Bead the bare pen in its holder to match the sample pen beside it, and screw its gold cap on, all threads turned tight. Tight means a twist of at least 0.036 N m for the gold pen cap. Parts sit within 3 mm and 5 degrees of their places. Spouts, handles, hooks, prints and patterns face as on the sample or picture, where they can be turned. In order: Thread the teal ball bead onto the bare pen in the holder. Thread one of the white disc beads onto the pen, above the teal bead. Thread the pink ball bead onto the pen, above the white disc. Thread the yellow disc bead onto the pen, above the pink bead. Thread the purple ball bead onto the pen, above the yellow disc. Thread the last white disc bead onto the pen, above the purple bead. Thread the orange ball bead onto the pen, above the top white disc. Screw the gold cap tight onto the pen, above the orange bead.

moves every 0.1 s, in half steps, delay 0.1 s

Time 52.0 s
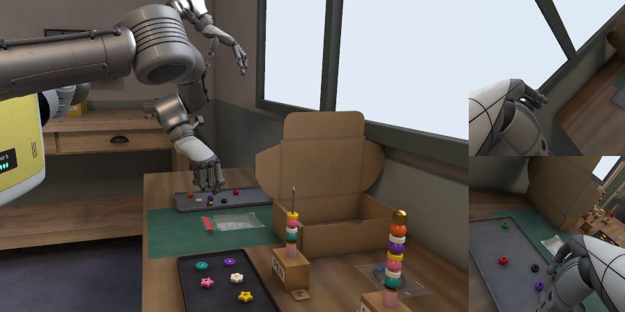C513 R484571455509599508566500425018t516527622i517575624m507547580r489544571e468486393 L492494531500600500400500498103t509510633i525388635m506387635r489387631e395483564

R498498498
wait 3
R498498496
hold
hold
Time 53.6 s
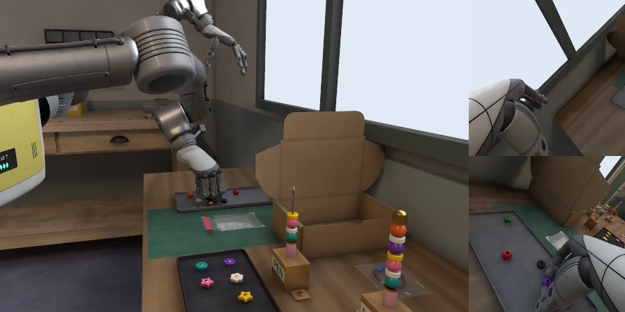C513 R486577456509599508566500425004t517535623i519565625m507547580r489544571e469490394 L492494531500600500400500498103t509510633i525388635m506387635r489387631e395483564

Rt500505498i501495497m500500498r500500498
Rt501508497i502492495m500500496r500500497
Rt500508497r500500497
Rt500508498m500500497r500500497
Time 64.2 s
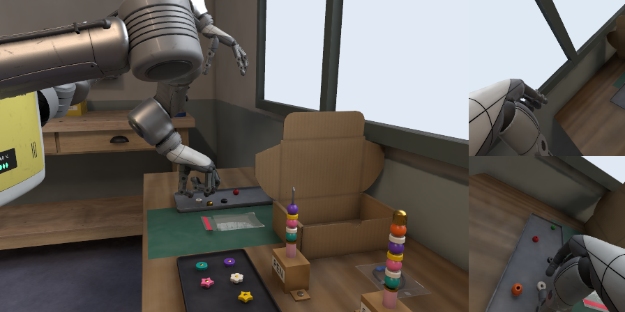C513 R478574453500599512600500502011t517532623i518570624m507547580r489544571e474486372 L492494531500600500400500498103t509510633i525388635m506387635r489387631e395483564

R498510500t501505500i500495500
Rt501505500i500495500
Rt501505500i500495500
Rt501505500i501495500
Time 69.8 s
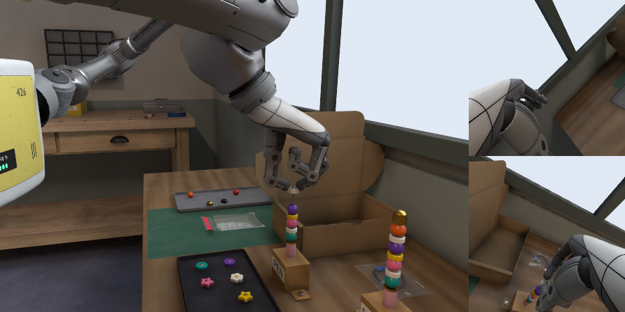C513 R523540369500599512600500502001t518538623i519563624m507548568r489546561e447477291 L492494531500600500400500498103t509510633i525388635m506387635r489387631e394483564

R498516498
hold
hold
hold
R498500500t501505499i500495498
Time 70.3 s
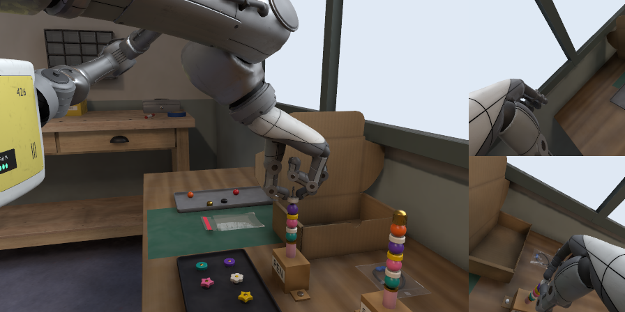C513 R523543369500599512600500502001t518538623i519563624m507548568r489546561e447478291 L492494531500600500400500498103t509510633i525388635m506387635r489387631e394483564

R498504498t500499500i500499500
R498504498i500501500
R498502498
Rt500499500i500502500m500500501r500500501
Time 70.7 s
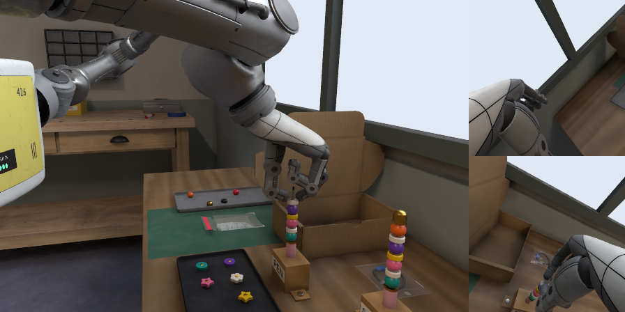C513 R523543368500599512600500502003t517537623i519564624m507548568r489546561e447478291 L492494531500600500400500498103t509510633i525388635m506387635r489387631e395483564

R498496500t499496500i499505500m500499506r500498505
R498494500t499493499i499507499m500498508r500499506
R498490498t498490499i498509499m499499508r500499506
R498480498t499492500m499500506r500499505
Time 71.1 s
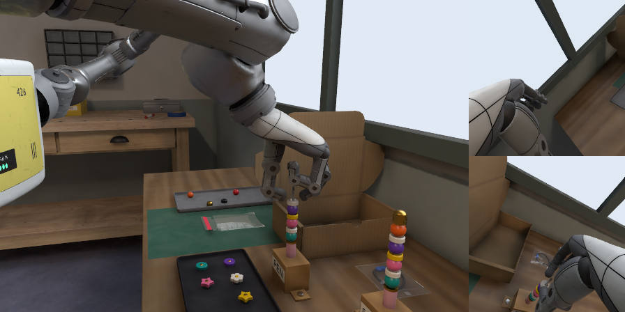C513 R523543369500599512600500502012t516531622i518571624m507546576r489545567e447478291 L492494531500600500400500498103t509510633i525388635m506387635r489387631e394483564

R498466498r500499504
R496452502e496478506
R489448507
R472454524m500500501r500500501
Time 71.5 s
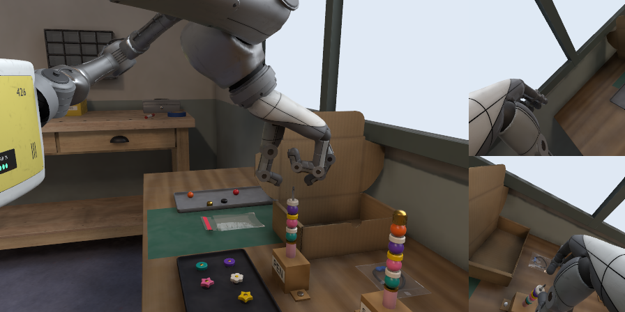C513 R522534369500599512600500502019t516526622i517575624m506547579r489544571e445474292 L492494531500600500400500498103t509510633i525388635m506387635r489387631e394483564

R453468545
R435486563500498500500
R424498575500496500500
R420506580500486500500
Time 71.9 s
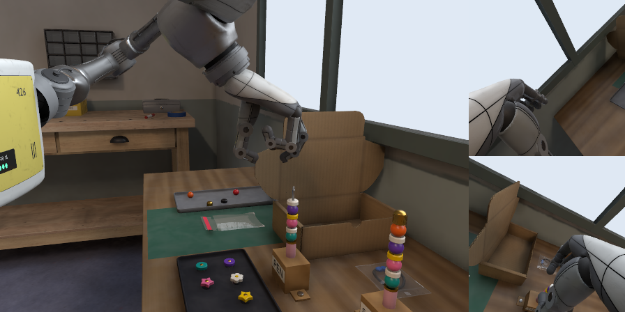C513 R511531381500599512600499503019t516526622i517575624m506547580r489543571e447470295 L492494531500600500400500498103t509510633i525388635m506387635r489387631e395483564

R420508582500476502500e522486534
R422510582500468502500
R424512583500464502500
R432510579500462500500
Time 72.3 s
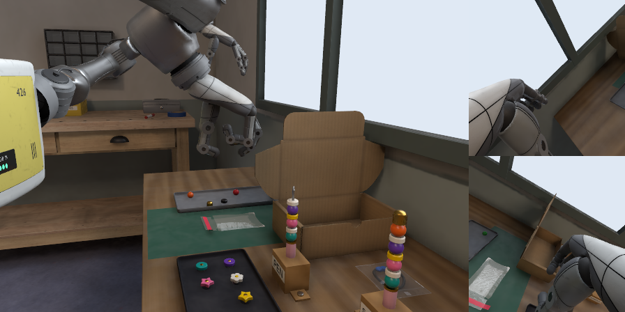C513 R495533399497599511597500523019t516526622i517575624m506547580r489543571e452468303 L492494531500600500400500498103t509510633i525388635m506387635r489387631e395483564

R438510578502462500500
R444510578502462500500
R450510579502462502500
R456510579502462502500e536510555
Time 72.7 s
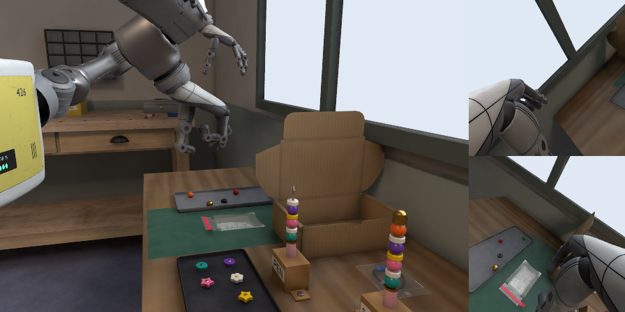C513 R483535415494599510587500549019t516526622i517575624m506547580r489543571e458469312 L492494531500600500400500498103t509510633i525388635m506387635r489387631e395483564

R460510583502462500500
R466512586502462500500
R473512590502462500500
R481516597502464500500
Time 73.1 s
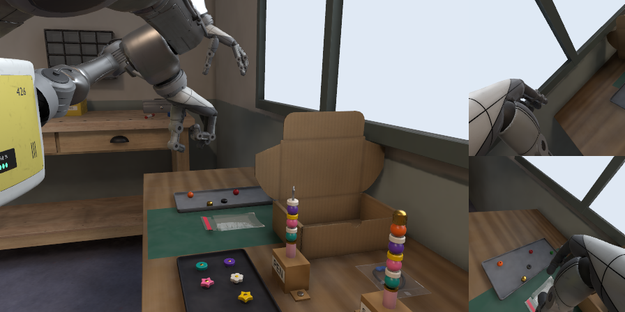C513 R476538433491599508571500570019t516526622i517575624m506547580r489543571e466472325 L492494531500600500400500498103t509510633i525388635m506387635r489387631e395483564

R485524601502464500500
R487540597502466500500e536546589
R489558589502470500500
R491580572502482500500
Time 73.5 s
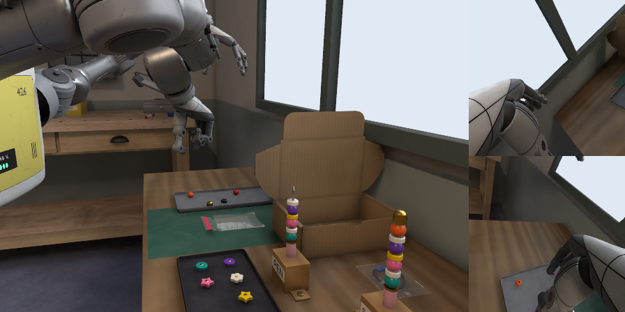C513 R473546454489599506552501585019t516526622i517575624m506547580r489543571e473480343 L492494531500600500400500498103t509510633i525388635m506387635r489387631e395483564

R494594552502490498500
R496596530
R497588514
R500564502
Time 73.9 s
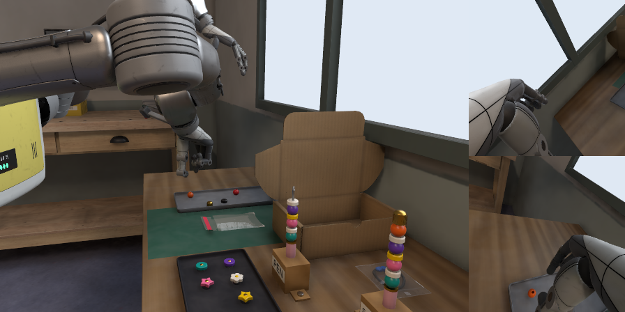C513 R472565462489599505548500588019t516526622i517575624m506547580r489543571e477492353 L492494531500600500400500498103t509510633i525388635m506387635r489387631e395483564

R500542498
R498520498
R498506498
hold
